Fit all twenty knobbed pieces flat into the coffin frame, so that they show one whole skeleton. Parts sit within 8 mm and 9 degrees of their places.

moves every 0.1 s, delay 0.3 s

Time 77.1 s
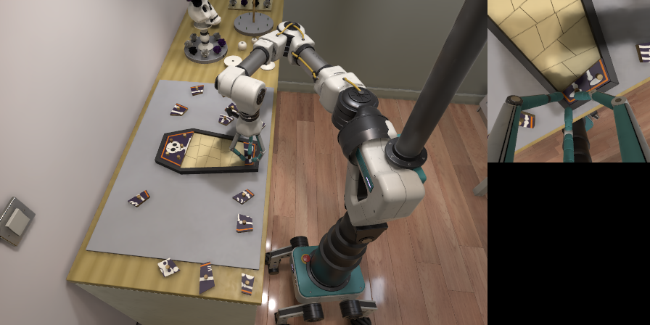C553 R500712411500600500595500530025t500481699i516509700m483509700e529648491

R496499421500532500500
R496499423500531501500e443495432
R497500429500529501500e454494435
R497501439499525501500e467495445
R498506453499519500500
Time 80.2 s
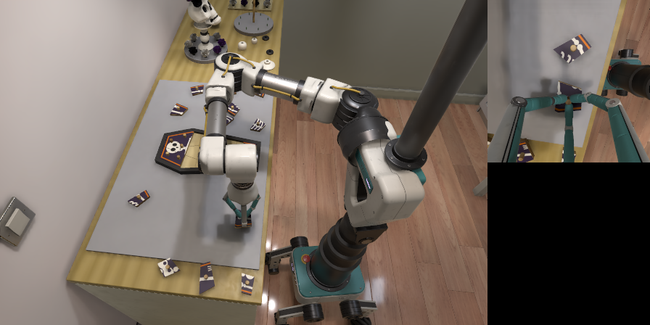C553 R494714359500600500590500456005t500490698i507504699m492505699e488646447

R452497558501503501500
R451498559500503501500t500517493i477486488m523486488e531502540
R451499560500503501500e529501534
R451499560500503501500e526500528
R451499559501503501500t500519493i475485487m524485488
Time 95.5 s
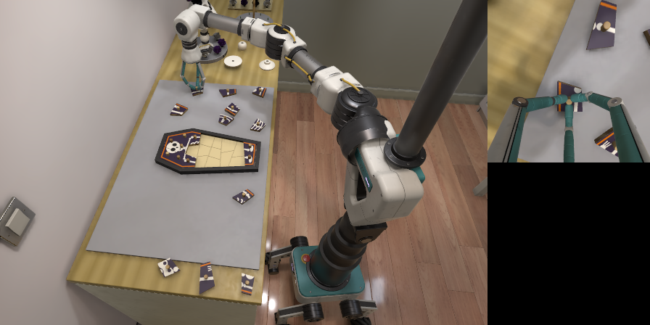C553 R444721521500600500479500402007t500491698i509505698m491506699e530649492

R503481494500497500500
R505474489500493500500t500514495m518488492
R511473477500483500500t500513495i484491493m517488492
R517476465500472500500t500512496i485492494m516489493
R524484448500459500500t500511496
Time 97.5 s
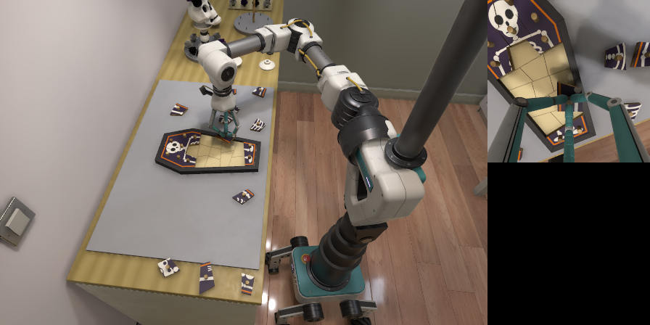C553 R481710437500600501584500555006t500492698i508505698m492506698e545648498

R512511476499480500500
R507511487
Re503498501
hold
R501499499500500500500
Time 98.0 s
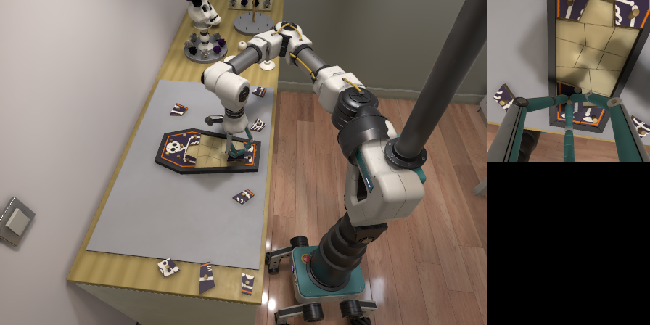C553 R489713418500600500544500590006t500492698i508505698m492506698e535648494

hold
hold
hold
hold
R501500499500502500500
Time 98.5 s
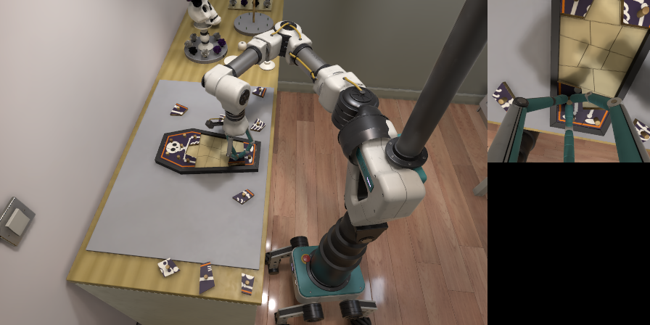C553 R490714418500600500542500591006t500492698i508505698m492506698e534647494

R500502499500505500500
R500505499
R501506499
R502507498
R502506498m522485489
R502504497
R502502497
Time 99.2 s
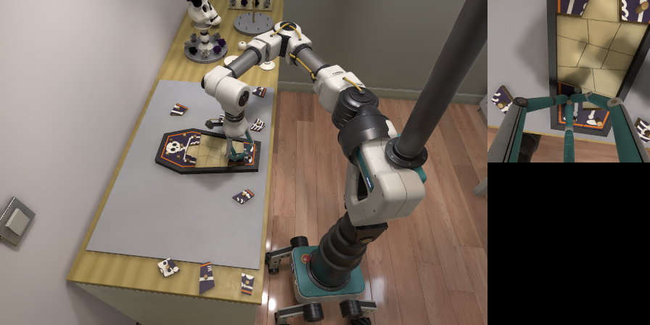C553 R489716418500600500546500589006t500492698i508505698m492506698e534648494

hold
hold
Rt500511496i485493494m516489492
R502498498t500504499i495498499m506496498
Rt500499500i501500500m499500500
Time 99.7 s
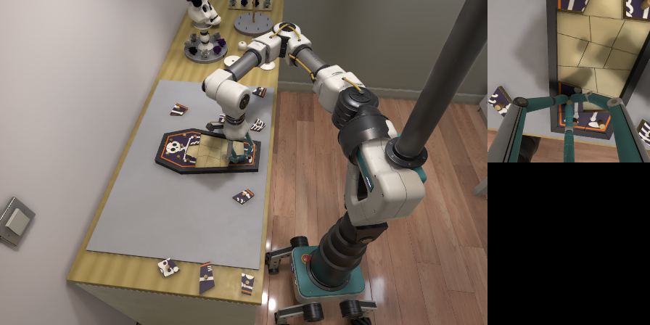C553 R490718417500600500546500589006t500492698i509505698m492506698e534649494

R501497498t500499500i501501500m499501500
R501494499t500498500i501501500m498500500
R501490500t500498500i501501500m498501500
R500485507500502500500t500493500i505503500m495502500
R499483516500503500500t500493500m495503500
R497486531501507500500t500494501
R496491545500509500500i502501501m498501501
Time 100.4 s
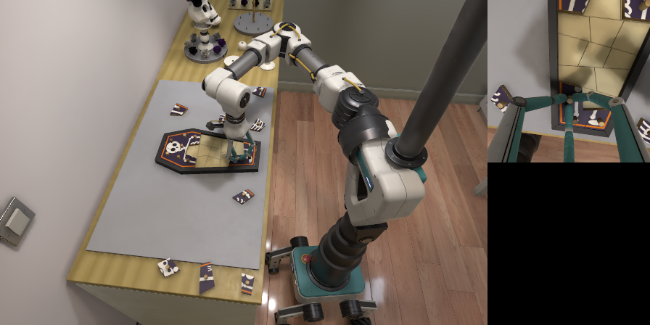C553 R490716418500600500547500588014t500487699i512507699m488508699e534648494

R494496561500513500500t500498501
R493498573500515500500t500499500
R492499579501516501500m499500500
R492498581501516501500
R491498581501516500500
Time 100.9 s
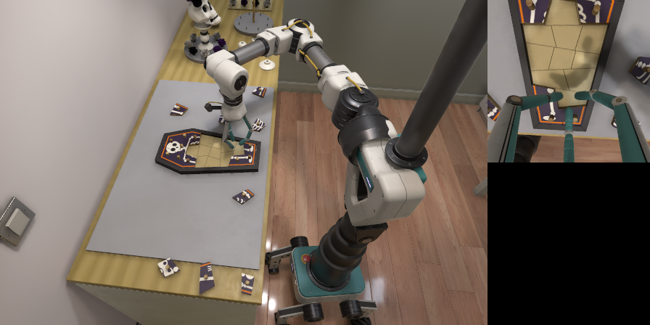C553 R488712435500600499557500582025t500481700i517510700m484510700e546648498

R491498581501517500500e531503504
R491499581501517500500e523503503
R492499580501517501500e517503502
R492498580501516501500e510501502
R493498579501516500500e503500500
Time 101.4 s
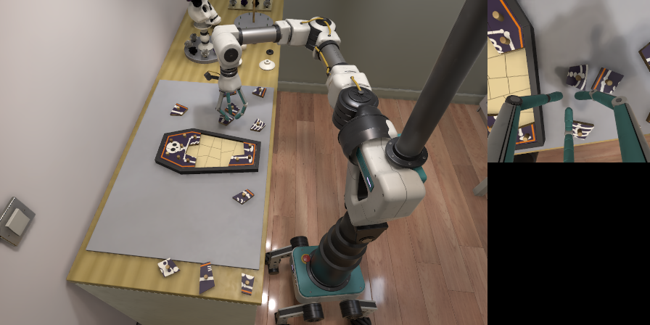C553 R484712470500600499575500566026t500481700i517510700m483510700e565649502

R493499574501515500500e497500501
R493500566501513500500e493500499
R495505551502510501500e492500499
R497510537502508501500e493500499
R499512520e496501500
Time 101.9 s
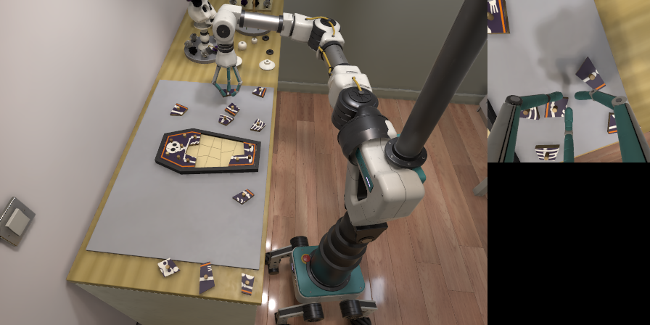C553 R480712504500600499589500546026t500481700i517510700m483510700e569649503

R500510509
R500506501
hold
R501499498500500500500
hold
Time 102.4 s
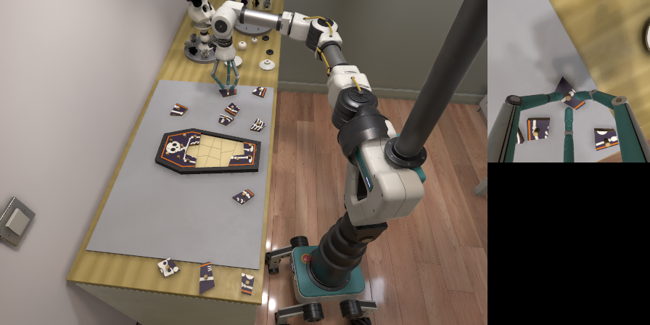C553 R478717517500600500593500538026t500481700i517510700m483510700e567650503

hold
R501503498t500503500i497499500m503498500
R502507498t500505500i495497500m505497500
R502510498t500505500
R502509498t500505500i495497500m505497500
Rt500501500i499499500m501499500
Rt500510497i487493495m513492495
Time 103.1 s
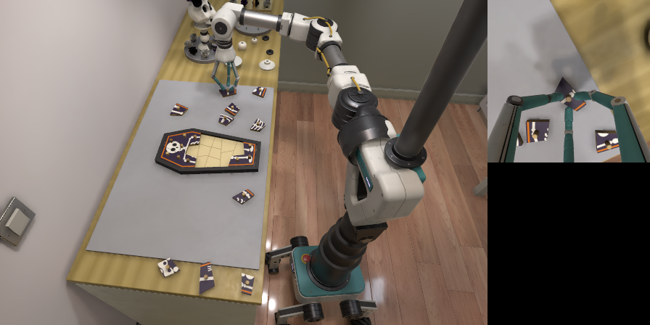C553 R478719517500600500593500538018t500484699i513508700m486508700e568650503

Rt500502500i498499500m502499500
Rt500507497i490495496m510495496
Rt500516494i480488491m521488491
R501497499t500522491i473484486m527484486
R501494499t500519492i475485487m525485487
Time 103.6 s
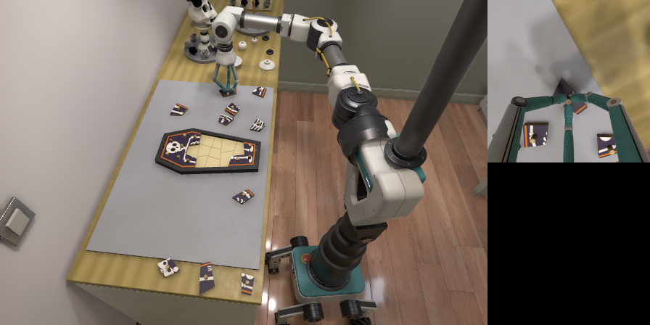C553 R479721516500600500593500538008t500489699i509505699m491505699e568650503

R501489498
R502482495500498500500t500517493i477486488m523486488
R503475489500496500500t500518493i476485488m524485488
R505473476500490500500t500519493i475484487m525484487
R506476461500484500500
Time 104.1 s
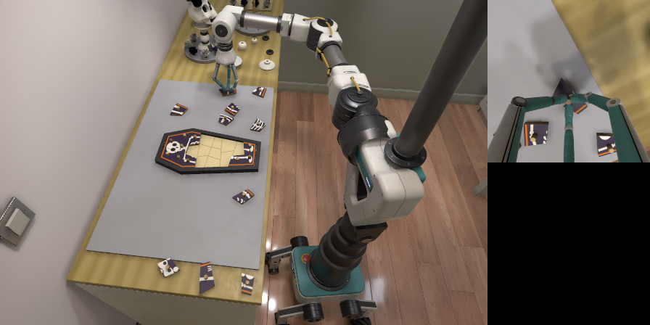C553 R479720516500600500593500538006t500491698i508505698m492505699e568650503

R508483444500477500500
R510490431500471500500
R512495422500467500500t500518493i476485488m524485488
R513498418500465500500
R513499416499465499500
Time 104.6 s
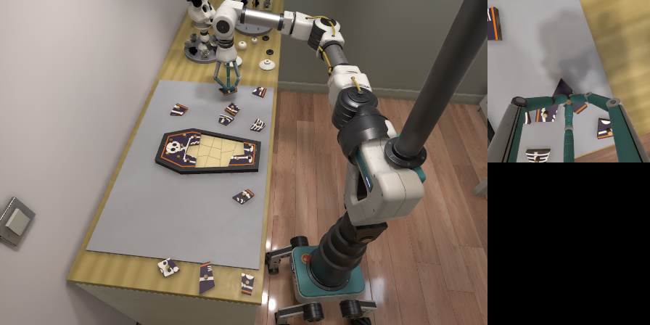C553 R480711505500600500585500553005t500491698i508505698m492505699e569649503

R513499416499464499500
R513499416499464499500
R513498417499465500500
R513499421499467500500
R512500428499470500500e465499494
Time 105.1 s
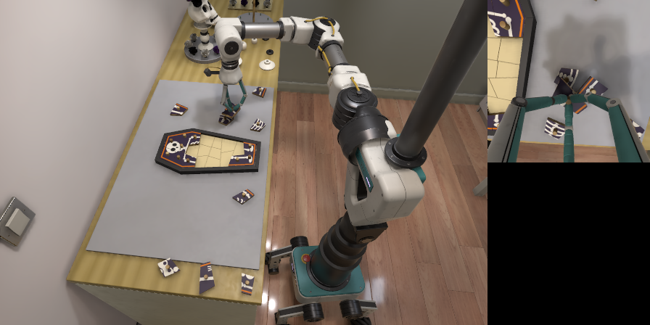C553 R485710468500600501543499590006t500490698i508505699m492505699e565649502

R510504442499475499500e469498494
R508508456499481499500e476497495
R505511473499489500500
R503511486499495500500
hold
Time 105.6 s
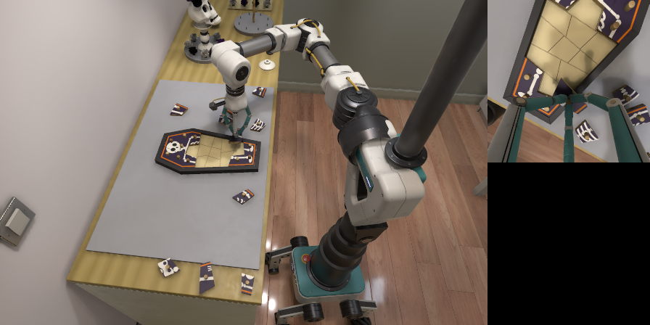C553 R490710439500600501502499600006t500490698i508505698m492505699e552649500

hold
hold
hold
hold
hold
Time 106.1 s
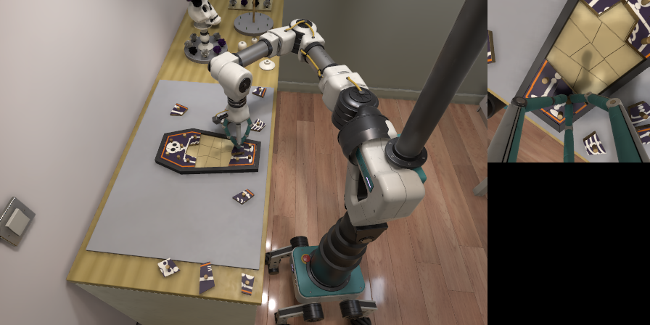C553 R491714432500600500492500600006t500490698i508505698m492505699e548649499

R500499500
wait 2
R501499499
Rt500517494i477485488m523485488
hold
R501499499
R501500499500501500500
R501502499500502500500
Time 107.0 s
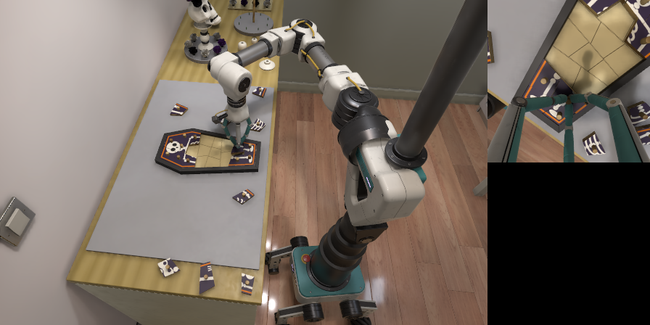C553 R491715432500600500493500600006t500490698i508505698m492505699e548649499

R501504499
R501506499t500516494i478486489m522486489
R502507499
R502506499
R503504499
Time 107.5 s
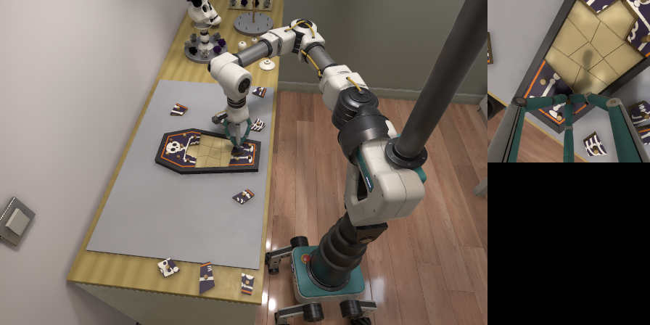C553 R491715432500600500494500600006t500490698i508504698m492504699e549649499

R503502499
hold
hold
R502499499
hold
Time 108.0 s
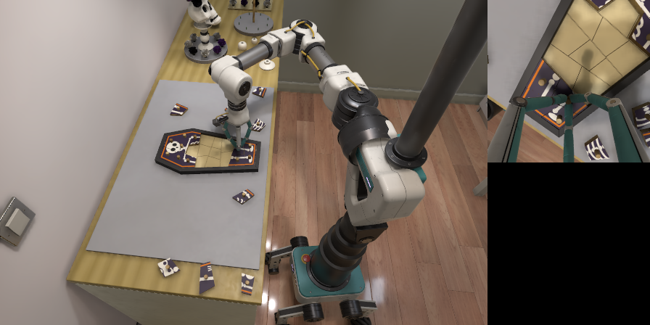C553 R491718432500600500494500600006t500490698i508504698m492504699e549649499

hold
Rt500509497i488493495m511492495
R501498499t500501500i500500501m500500501
Rt500499500i501500500m499500500
R501496499t500498500i501501500m499501500
R501494499t500498499i501501499m499501499
R501491500t500498499i502501499m498501499
R504487504t500494500i506503500m494503500
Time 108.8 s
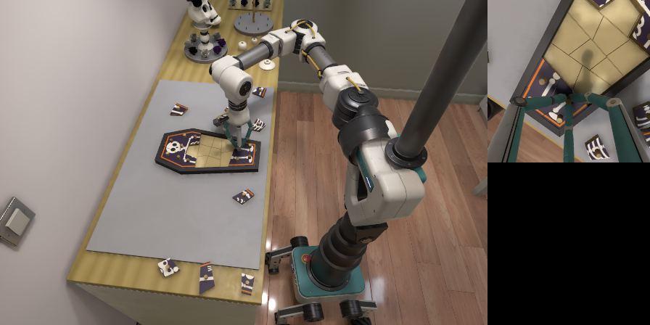C553 R491718432500600500494500600010t500488699i510505699m491505699e549649499

R508484511t500495501i506503501m494503501
R515485523t500496501i505503501m495503501
R522490534
R530495547
R535498554e574506506
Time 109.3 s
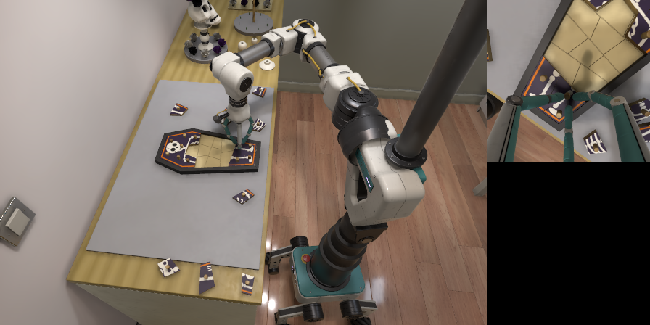C553 R492714434500600500494500600021t500482698i514508699m486508699e551649500

R535499555
R532501549
R524506538501500500500
R518511527
R510512515
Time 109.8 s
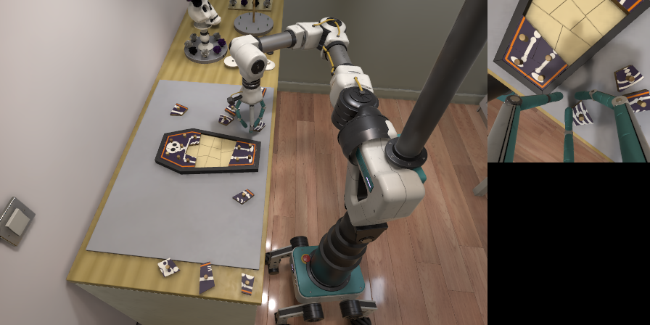C553 R504712453500600499494501600025t500481699i517509699m484510699e577650503

R505510506
R502506501
R501502499
hold
hold
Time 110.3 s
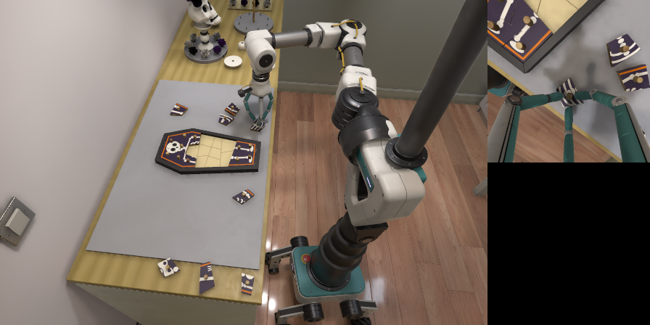C553 R511717465500600500494500600025t500481699i517509699m484510699e592651501

R500503498t500501500i498499500m502499500
R500507498t500507500i496498500m504498500
R500509498t500504500i496498500
R500508499t500504500i496498500m504497500
R501505499t500504500i496498500m504497500
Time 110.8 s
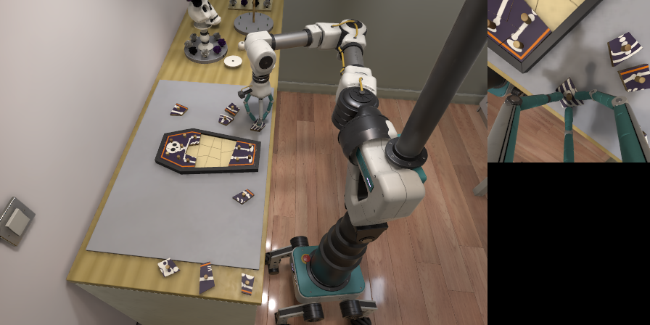C553 R511718465500600500494500600023t500482699i516509699m484509699e592651501

Rt500499500i499500500m501499500
Rt500509497i488493495m512493495
Rt500520492i475485488m525486488
R501498499t500529487i464479480m536480480
R500497499t500530486i462478478m538479478
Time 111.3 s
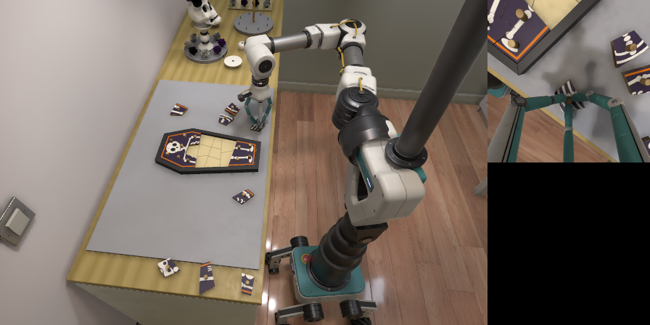C553 R511721465500600500494500600010t500488698i510506699m491505699e592650501

R500494499t500528487i463478478m536480479
R500490498t500527488i464478479e500505500
R499483497500503500500e497503500
R496477496500507500500e493502501
R489475492500516500500e482499502
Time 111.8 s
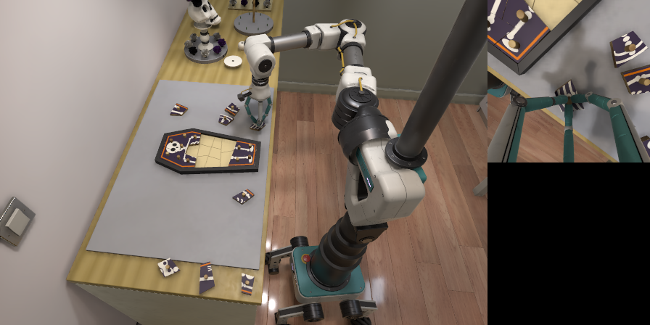C553 R511720465500600500494500600005t500492697i508506698m492504698e592650501

R481476488500525500500
R471483482500536500500
R463489478500546500500
R458495475500552500500
R456498474500556500500
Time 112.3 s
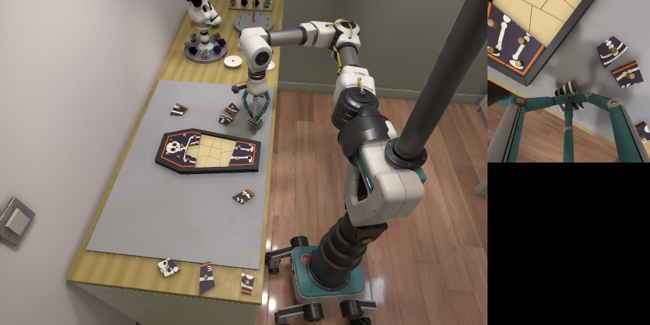C553 R506711463500600500515500599005t500492697i508506698m492504698e586651502

R456499474500557500500
R456499473501558501500
R455498473501558501500e447496490
R455499473501558501500e449495487
R455498474500558501500t500526489m537481479
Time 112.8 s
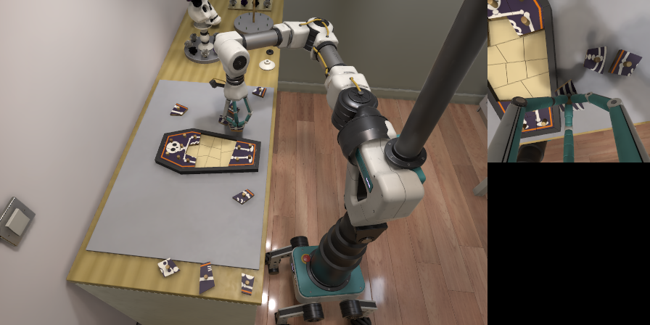C553 R486710451501600500585500553005t500492697i508506698m492504698e558649501

R456499474500557501500
R456499474500557501500
R456499474500557501500
R458498475500554501500
R462499477500550501500e464497479
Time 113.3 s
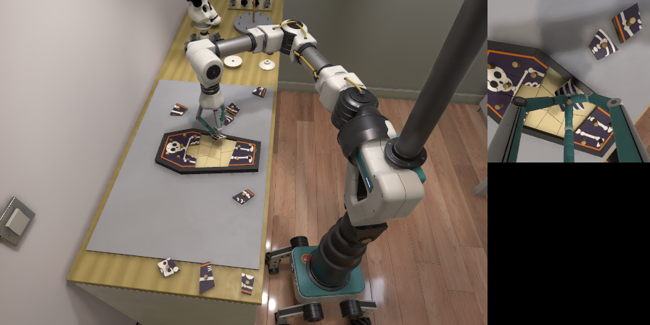C553 R468710441500600500598500479005t500492697i508506698m493505698e539648496

R470504481500540500500
R478509486500530500500
R487511491500519501500
R494510495500510501500
R499506498
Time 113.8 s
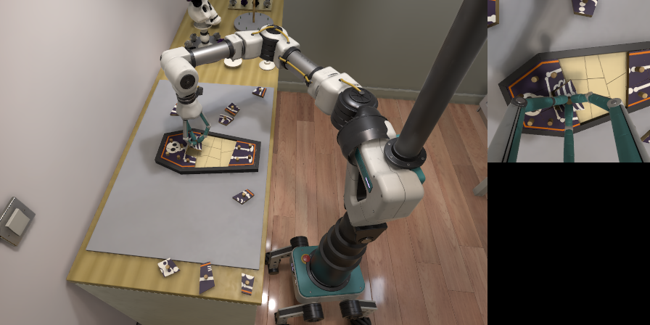C553 R451711432501600500559500419005t500492697i508506698m493505698e522647487

Rt500525489m536482480
hold
hold
Ri463478478m537481479
hold
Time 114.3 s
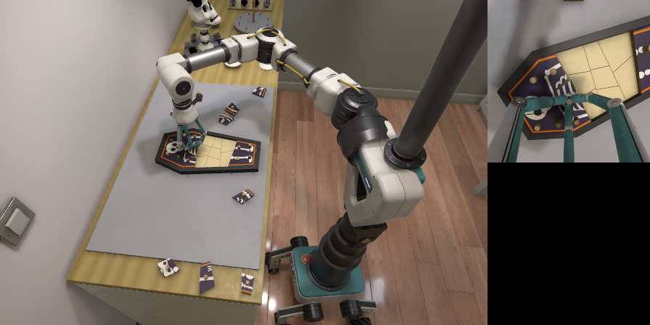C553 R448715431500600500548500412005t500492697i508506698m493505698e519648485

R500499499498497498500
R498499500497495496500
R498501500497495496500
R499503500
R501505499
R502505499
R501506499
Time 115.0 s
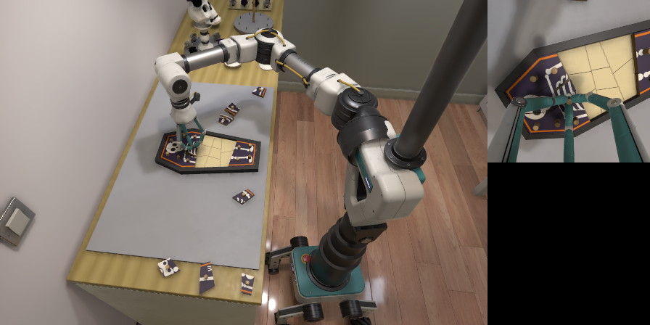C553 R448715431504600497552495415005t500492697i508506698m493505698e518649484

R500505499
R499504499
R499502499
hold
hold
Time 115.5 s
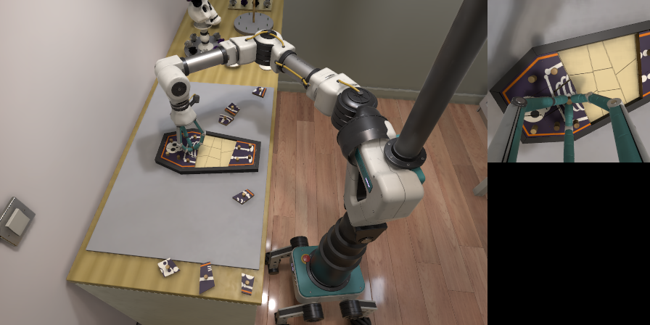C553 R448718431504600497553495415005t500492697i508506698m493505698e517650484

Rt500519492i471483484m529486485
R501498499t500507498i490494496m510495496
Rt500499500i501500500m499500500
R501496499t500499500i501500500m499500500
R501493499t500498500i501501500m499501500
R501490498t500498500i501501500m499501500
R502485492t500495500i504502500m495503500
R504482483t500493501i505502500m494503500
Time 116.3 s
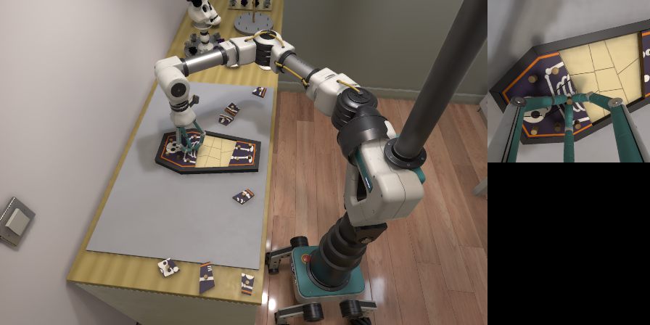C553 R447718431504600497552495415009t500490698i510507699m491506698e517650484

R507485467m495503501
R510490451501500501500i503501501m497501501
R512495435t500499501e475495478
R514497424t500499501m499500500
R516498418
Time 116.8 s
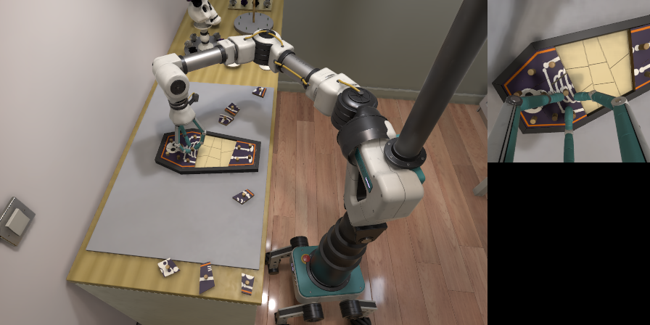C553 R448713424504600497552495415023t500482698i515509699m485509699e514648481

R517500416500500501500
R516499417
R516499417500500501500
R516499416e465497445
R516499416501500501500
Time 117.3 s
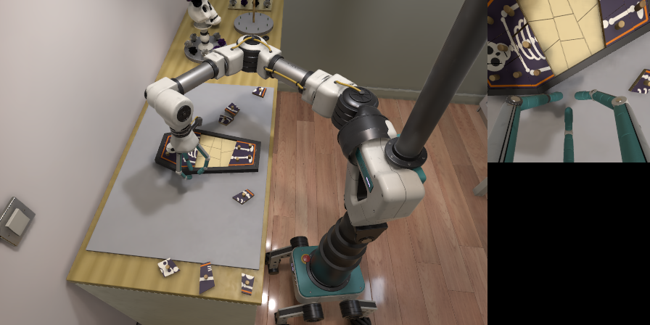C553 R453712395503600498552497415025t500481699i517510700m484509699e502646469

R516499416
R517498416
R517499417500500501500
R516499418
R515500422
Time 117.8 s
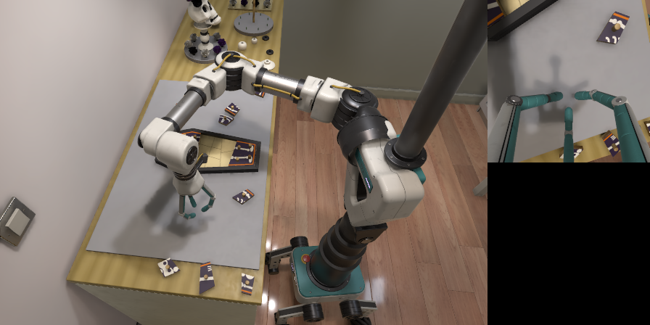C553 R459712360502600500553499415025t500481699i517510700m484509699e486645444

R514501429500500501500
R511506444
R509511460
R505513477
R503512489
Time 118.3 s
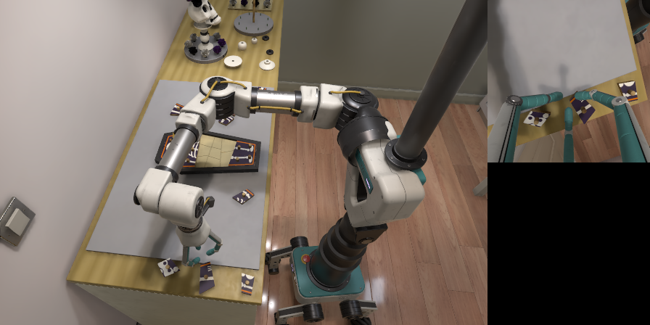C553 R466712325501600500553500415025t500481699i517510700m484509699e479644413

hold
R501503499
R501500500500500501500
hold
hold
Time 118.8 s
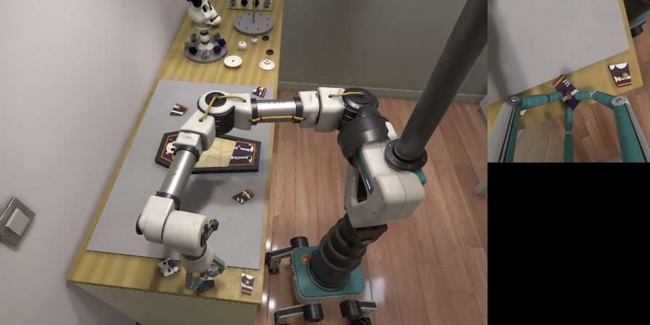C553 R468717314501600500552500415025t500481699i517510700m484509699e479647403

hold
R502499499502500501500
R502499498504500502500
R503499497506500503500
R503499496508500504500
